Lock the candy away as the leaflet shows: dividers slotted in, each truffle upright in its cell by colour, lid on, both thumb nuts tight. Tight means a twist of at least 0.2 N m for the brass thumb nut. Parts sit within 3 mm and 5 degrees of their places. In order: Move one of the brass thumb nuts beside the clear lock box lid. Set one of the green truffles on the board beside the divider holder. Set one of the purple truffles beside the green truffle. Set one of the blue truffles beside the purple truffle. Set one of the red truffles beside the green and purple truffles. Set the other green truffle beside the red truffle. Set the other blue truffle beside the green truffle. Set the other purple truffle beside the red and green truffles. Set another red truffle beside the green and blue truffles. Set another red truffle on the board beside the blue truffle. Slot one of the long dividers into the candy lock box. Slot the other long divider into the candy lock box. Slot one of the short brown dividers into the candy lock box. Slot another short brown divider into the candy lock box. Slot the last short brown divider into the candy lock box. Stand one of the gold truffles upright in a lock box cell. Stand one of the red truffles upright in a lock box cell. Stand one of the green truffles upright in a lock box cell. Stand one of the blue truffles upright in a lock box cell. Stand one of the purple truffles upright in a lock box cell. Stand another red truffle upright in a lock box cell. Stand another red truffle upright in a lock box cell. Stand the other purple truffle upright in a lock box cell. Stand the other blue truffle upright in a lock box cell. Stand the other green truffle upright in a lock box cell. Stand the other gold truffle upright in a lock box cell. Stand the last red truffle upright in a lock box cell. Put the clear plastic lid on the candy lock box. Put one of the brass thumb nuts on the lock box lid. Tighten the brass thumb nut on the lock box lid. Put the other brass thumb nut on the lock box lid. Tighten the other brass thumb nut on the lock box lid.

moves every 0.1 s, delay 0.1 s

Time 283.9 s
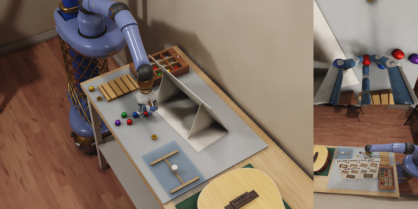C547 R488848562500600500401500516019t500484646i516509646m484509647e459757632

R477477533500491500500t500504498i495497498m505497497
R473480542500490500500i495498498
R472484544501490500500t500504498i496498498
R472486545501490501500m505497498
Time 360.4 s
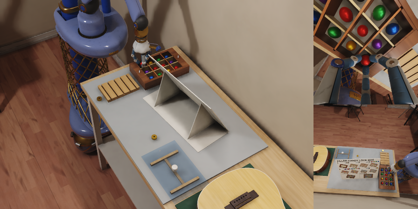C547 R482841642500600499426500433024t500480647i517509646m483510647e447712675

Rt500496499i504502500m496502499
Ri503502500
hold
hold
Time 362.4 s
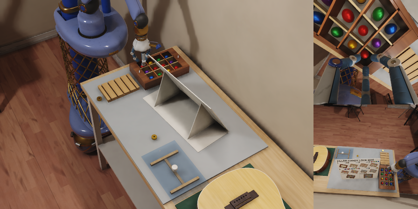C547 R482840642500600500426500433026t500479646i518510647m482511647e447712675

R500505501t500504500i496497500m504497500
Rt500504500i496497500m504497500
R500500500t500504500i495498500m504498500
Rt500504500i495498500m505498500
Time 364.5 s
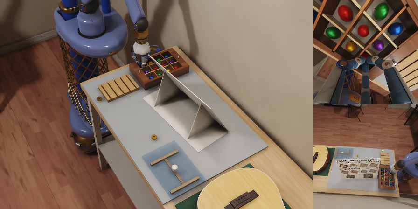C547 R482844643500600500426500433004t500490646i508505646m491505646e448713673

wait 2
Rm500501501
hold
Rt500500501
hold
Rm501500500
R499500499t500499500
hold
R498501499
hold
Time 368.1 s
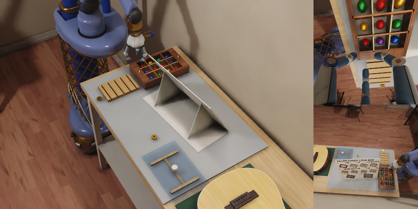C547 R474829639500600500498500400048t500468647i528516647m472516647e433706678

R490495496500481500500
R490495496500482500500
R489495496500482501500
R488495496500481501500
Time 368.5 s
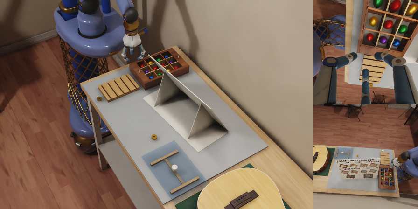C547 R470827638500600500527500404048t500468647i528516647m472516647e429705678

R489495496500481500500
R490496496500482500500
R491497497500482501500
R492496497500481501500
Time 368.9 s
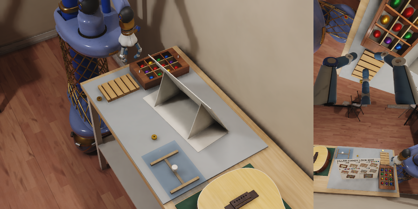C547 R465825636500600500553500415048t500468647i528516647m472516647e426705679

R493496497500481500500
R492497497500481500500
R492497497500481500500
R492496497500482500500
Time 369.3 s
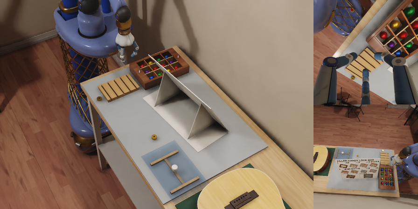C547 R462824635500600500573500432048t500468647i528516647m472516647e425704680

R492496497500482501500
R493497497500481501500
R493497497500481500500
R492496497500481500500
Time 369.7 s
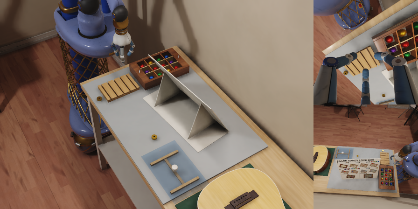C547 R458822633500600500591500460048t500468647i528516647m472516647e422704681

R492496497500481500500
R492497497500482500500
R493497498500483501500
R493497498500484501500
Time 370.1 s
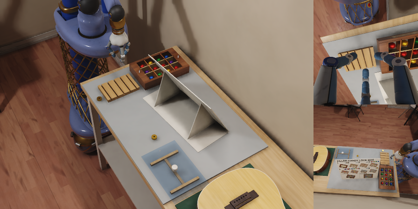C547 R455821632500600500599500487048t500468647i528516647m472516647e421703683

R495498498500488500500
R497499499500492500500
R499499499500496500500
hold
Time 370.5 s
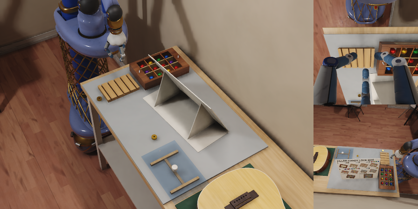C547 R453820631500600500600500503048t500468647i528516647m472516647e420703683

hold
hold
B500499501
B499496505
R499500500 B497492511
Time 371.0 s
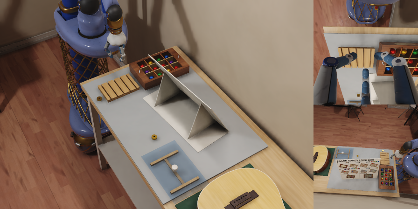C547 R453820631500600500600500504048t500468647i528516647m472516647e420703683

B496488518
B495484524
B494480529
B493476534
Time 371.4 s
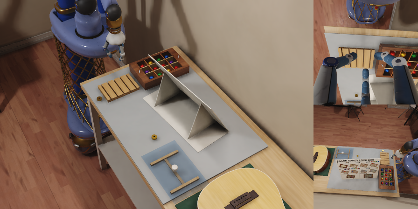C547 R452820632500600500600500509048t500468647i528516647m472516647e416703682

B492472540
B491469544
B490466549
B489462554
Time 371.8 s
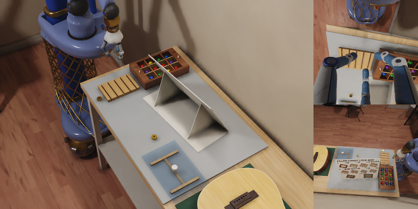C547 R449820635500600500598500521048t500468647i528516647m472516647e407703680

B489459558
B488457562
B488455564
B487453567
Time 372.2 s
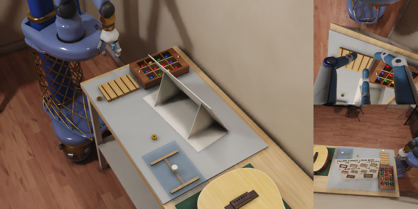C547 R443820638500600500592500540048t500468647i528516647m472516647e391703674

B487452569
B487450571
B487449572
B486449573
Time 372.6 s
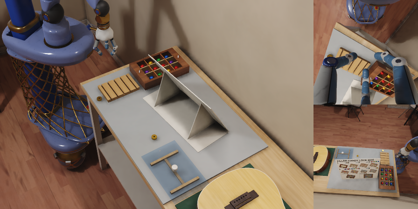C547 R437820641500600500583500556048t500468647i528516647m472516647e381703667

B486448573
B487449572
B487450572
B487451570
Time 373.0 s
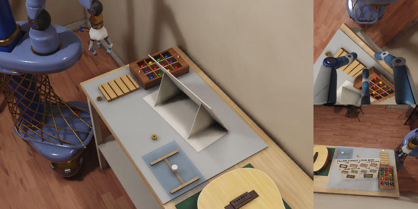C547 R429820641500600500568500573048t500468647i528516647m472516647e369703655

B487452568
B487453567
B488455563
B488458560
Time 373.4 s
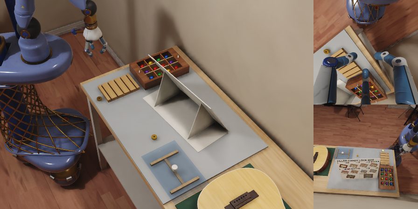C547 R421820640500600500549500587048t500468647i528516647m472516647e359703638

B489461556
B490463552
B490466548
B491470544
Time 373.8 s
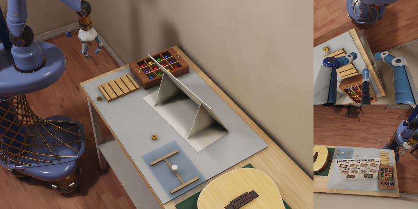C547 R416820639500600500533500594048t500468647i528516647m472516647e355703626

B492474538
B493477533
B494480527
B496485521
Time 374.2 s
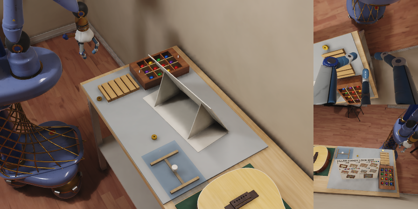C547 R412820637500600500522500597048t500468647i528516647m472516647e354703618

B497489516
B498493510
hold
B501495503
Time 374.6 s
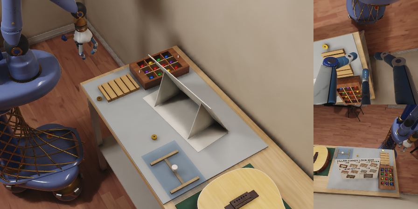C547 R411820636500600500518500598048t500468647i528516647m472516647e354703616

B503486506
B505476510
B507467513
B509458517
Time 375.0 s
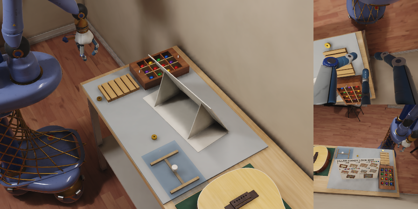C547 R415820631500600500516500599048t500468647i528516647m472516647e359703608

B511451520
B513445522
B514441524
B514439526
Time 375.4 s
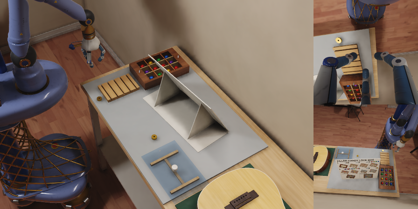C547 R426820618500600500510500600048t500468647i528516647m472516647e372703590

B514438526
B514438525
B514442524
B513446522
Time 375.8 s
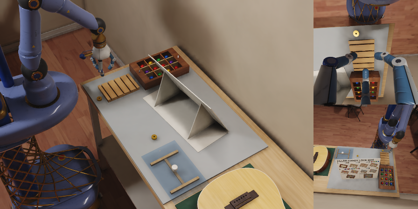C547 R440820602500600500502500600048t500468647i528516647m472516647e388703570

B511452520
B509459517
B507468513
B505477509
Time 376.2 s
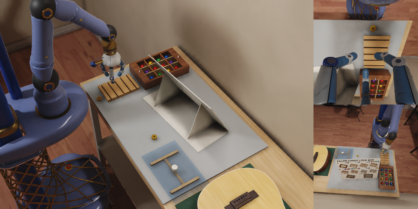C547 R450820592500600500496500600048t500468647i528516647m472516647e398703560

B503487505
hold
hold
hold
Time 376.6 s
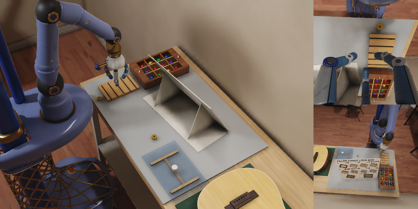C547 R454820589500600500495500600048t500468647i528516647m472516647e402703556

hold
hold
hold
R507498489
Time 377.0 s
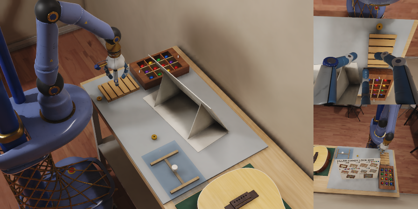C547 R454820589500600500495500600048t500468647i528516647m472516647e402703556

R514497476
R521500465
R525505459
R527508457500501500500
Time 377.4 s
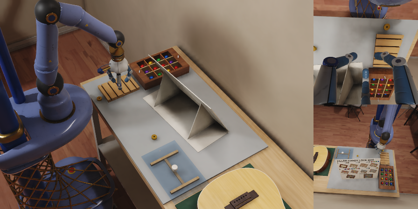C547 R459819580500600500495500600048t500468647i528516647m472516647e403703554

R527509456
R527510455
R528509455
R527509456
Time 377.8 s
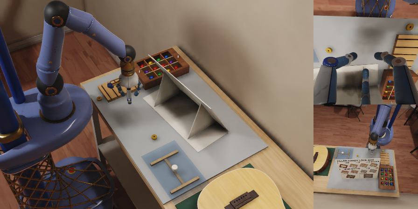C547 R473824558499600501495499600048t500468647i528516647m472516647e415706552

R527509455499501499500
R527509455
R527509456
R528509456
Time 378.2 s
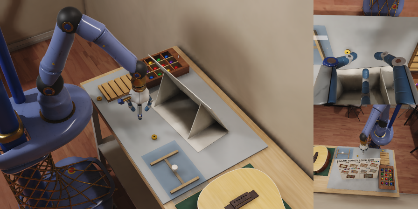C547 R484828541499600501496499600048t500468647i528516647m472516647e424709548

R528509455
R527509455
R527509456499501499500
R527509456
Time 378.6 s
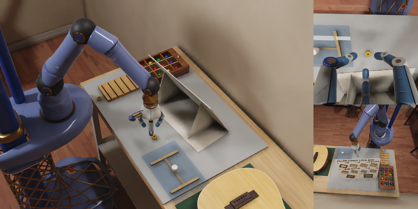C547 R497832519499600500496500600048t500468647i528516647m472516647e439719539

R528509456
R527509456
R527509456500501499500
R526509458
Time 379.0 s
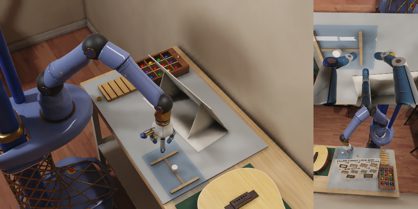C547 R509836499499600500497500600048t500468647i528516647m472516647e449730528

R524508463
R518505473
R512503483
R506502492
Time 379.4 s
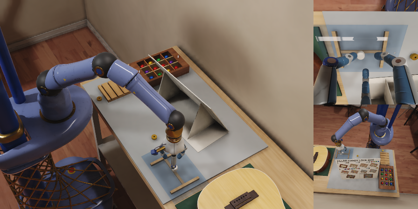C547 R518839486499600501498499600048t500468647i528516647m472516647e454739521

hold
hold
R500499500
hold
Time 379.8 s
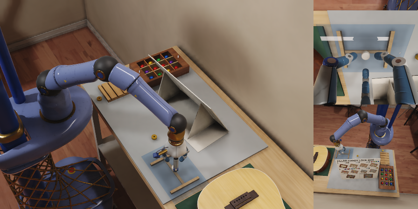C547 R519840484500600500498500600049t500468647i528516647m472516647e455741520

hold
hold
R501510500t500505500i495497500m505497500
R501520500
R501520500t500505500i495497500
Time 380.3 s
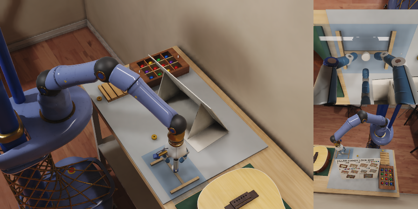C547 R520844484500600500498500600042t500471647i525514647m475514647e456743519

R500516500t500505500i495497500m505497500
R500508500499501500500t500505500i495497500m505497500
Rt500505500i495497500m505497500
R500500500500500500500t500505500i495497500m505497500
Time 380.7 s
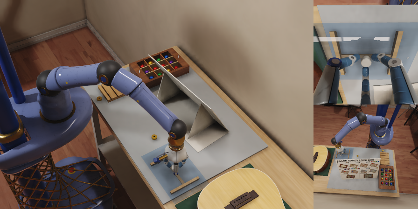C547 R520849484500600500499500600031t500476647i520512647m480512647e457746519

Rt500505500i495497500m505497500
Rt500505500i495497500m505497500
Rt500505500i499499500m505497500
Rt500501499i496498498m503499498
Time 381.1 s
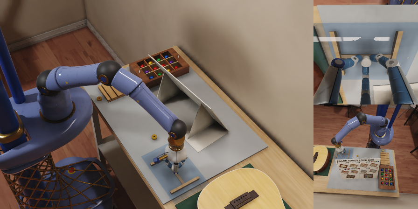C547 R520848484500600500498500600022t500482647i517510648m484509648e457746519

Rt500510494i484491491m515492491
Rt500518490i474485484m524487484
Rt500519490i474485483m524486484
Rt500518491i475486484m524487485
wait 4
R500498500
hold
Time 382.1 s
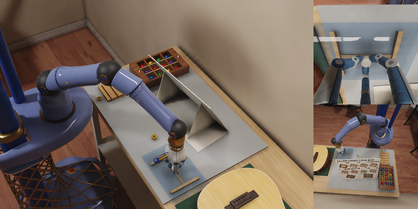C547 R520849484500600500498500600019t500483646i516509647m485508646e457746519

hold
hold
R499484500
R498468502
R491458509500501500500
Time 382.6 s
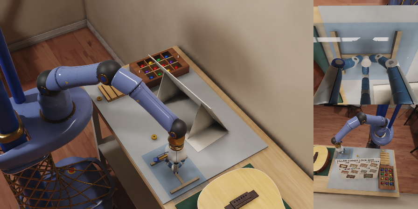C547 R520844484500600500498500600019t500483646i516509647m485508646e455742520

R484457518500503500500t500520489i473484481m526487482
R475467528500508500500t500522487i470483478m529485479e478463525
R468480536500512501500t500524486i468481475m532483476
R464490540501513501500
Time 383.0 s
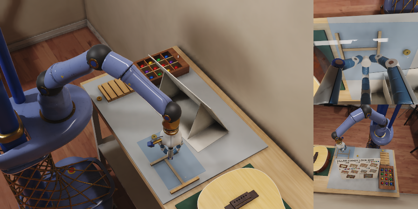C547 R513829491501600499504500600018t500483646i516509647m485508646e448730526

R462497541501513501500
R462500541500512501500i467482475
R462500542500512501500
R462500541501512501500
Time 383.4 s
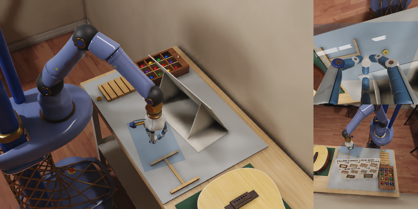C547 R495827511501600499526501597018t500484646i516509647m486508646e433714540

R463500541501512501500
R463499541501512501500
R463499542501512501500
R465500543500513501500
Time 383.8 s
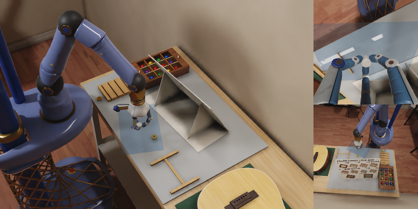C547 R478827529501600500544500590018t500484646i516509647m486508646e419707547

R468500545500513501500
R473500548501513501500
R478499550501513501500
R484499552501513501500
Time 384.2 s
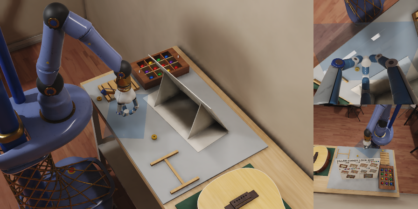C547 R465827549501600499561500579018t500484646i516509647m486508646e408704551

R489500554501513501500
R495500555501513500500
R500499556501512500500
R504499556501512500500
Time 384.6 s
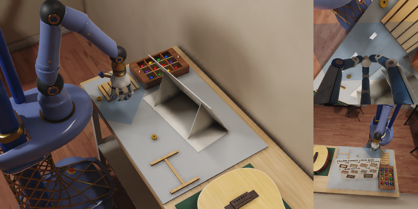C547 R461827569500600499574500568018t500484646i516509647m486508646e407704555

R507500556501512500500
R507499556501512500500
R508499556501512500500
R510499555501512500500e513512531
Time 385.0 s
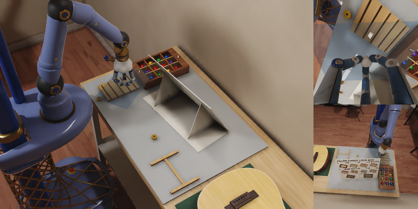C547 R463827594500600499585500553018t500484646i516509647m486508646e412707564

R514500554501512500500
R520500551501512500500m531484477
R527500548501513499500
R535500543501514499500
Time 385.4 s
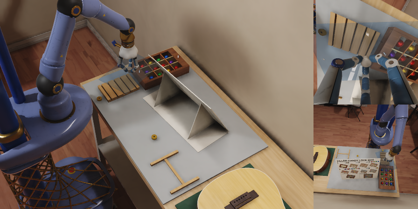C547 R468827617499600499593501536018t500484646i516509647m486508646e419713578

R542500536501514499500
R547500528501513499500
R550501523501512499500
R549504519501511499500
